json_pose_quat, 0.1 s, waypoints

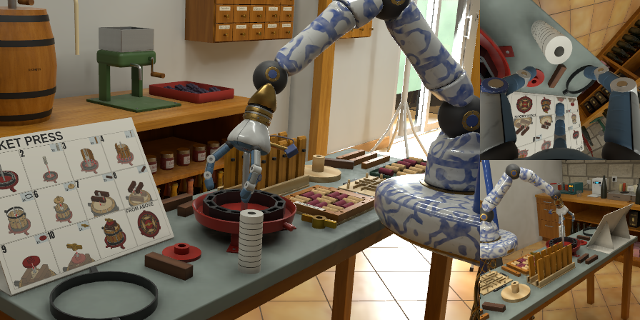R 353 500 167, 0 46 -89, -1 89 46, 84, tips 0 -50 147, 43 25 146, -43 25 147. Base. Camera -416 1544 572, 57 -78 -25, -80 -59 4
{"arm": {"position": [0.353, 0.500, 0.167], "rotation": [0.000, 0.007, -0.972, -0.237], "gripper": 0.084, "thumb": [0.000, -0.050, 0.147], "index": [0.043, 0.025, 0.146], "middle": [-0.043, 0.025, 0.147]}, "base": [0.000, 0.000, 0.000]}

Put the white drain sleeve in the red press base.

{"arm": {"position": [0.320, 0.477, 0.167], "rotation": [0.018, 0.085, -0.968, -0.236], "index": [0.044, 0.025, 0.147]}}
